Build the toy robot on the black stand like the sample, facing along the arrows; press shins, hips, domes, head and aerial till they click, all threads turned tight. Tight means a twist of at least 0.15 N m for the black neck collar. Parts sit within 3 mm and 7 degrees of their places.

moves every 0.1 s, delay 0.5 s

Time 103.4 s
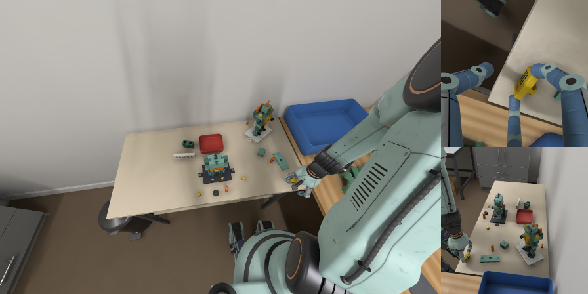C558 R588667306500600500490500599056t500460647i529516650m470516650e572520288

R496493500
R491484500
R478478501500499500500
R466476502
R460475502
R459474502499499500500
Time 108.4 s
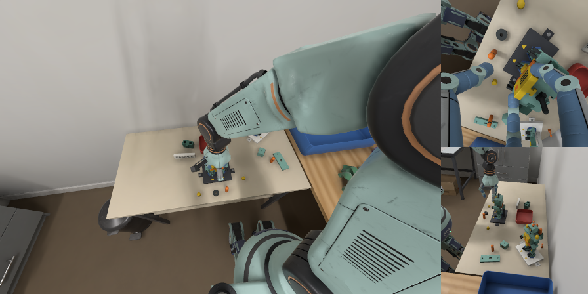C558 R496635310500600497479503598056t500460647i529517652m470515652e538509268

R499501500i499500500m501500500
Rt500499500i501501500m499501500
R500501499t500496500i503502499m497502499
R500500498t500494500i505503499m496503499
Rt500490500i514508495m486510495
Rt500495500i508505496m492507496
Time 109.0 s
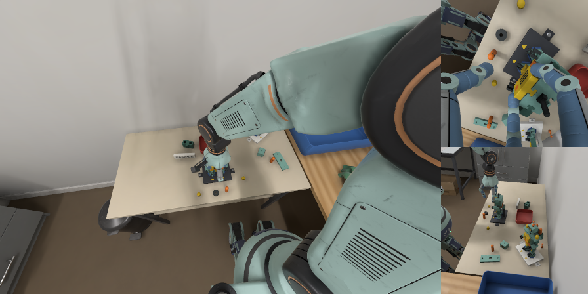C558 R496635310500600497479503598056t500460647i529517652m469515652e538509269

Rt500501500i503502496m497503496
Rt500506500i498498498m503499498
Rt500508500i497498499m504498499
Rt500505500
Ri498499500m504499500
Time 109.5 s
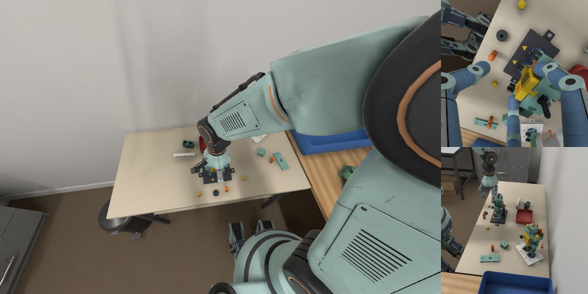C558 R496635309500600497479503598074t500452647i537522650m462520650e538509268

R500497500
R500489500m503499499
R498480502500496500500
R494471507500488500500
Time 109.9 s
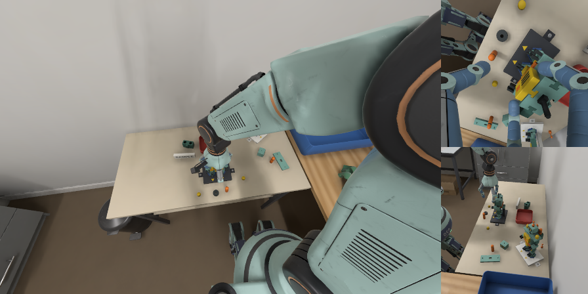C558 R496635309500600497479503598069t500458647i537521647m462521647e538509268

R490469514500480500500m499501500
R485475521500472501500
R483482525500466501500
R481484527501463501500
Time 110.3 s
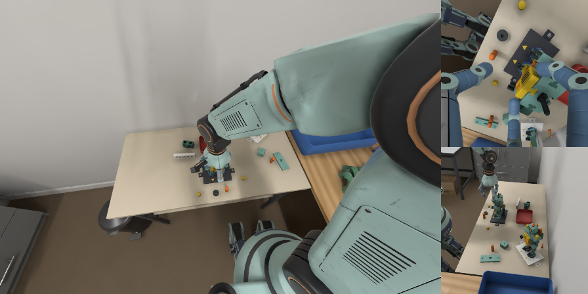C558 R496632309500600497479503598065t500459647i535520647m466520646e540508266

R482486526501464501500
R482487526501463501500
R481491527501463501500
R481496527501464501500
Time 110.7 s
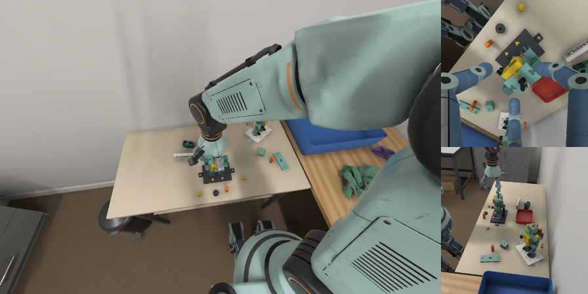C558 R491620317500600497446503584065t500459647i535520647m465520646e539508266

R481502527501464501500
R482509526501464500500
R482517526501463500500
R482526526501464501500
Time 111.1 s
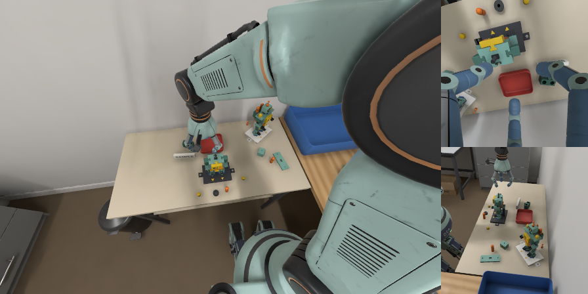C558 R483614328500600498410501543066t500459647i535520647m465520646e534512273

R482534525501465501500
R483539524501467501500
R483541523501468501500
R483542523501469501500
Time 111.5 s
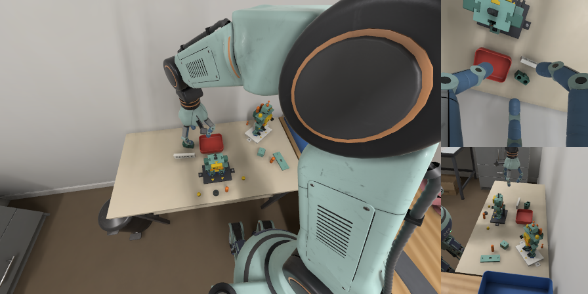C558 R473618341501600498402501482066t500459647i535520647m465520646e526519282

R483543523501469501500
R484543523501469501500
R485540521502470501500
R487535519502474501500
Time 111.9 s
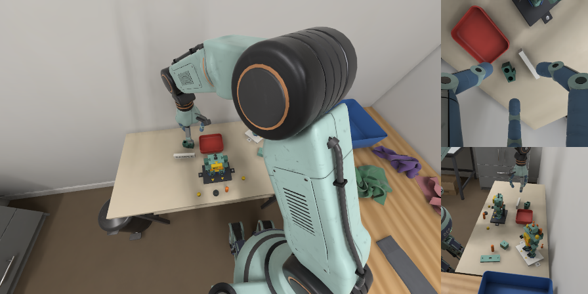C558 R467632350501600498419500441066t500459647i535520647m465520646e516531294

R489528515501479500500
R493520510501486500500
R496511506501492501500
R498504503
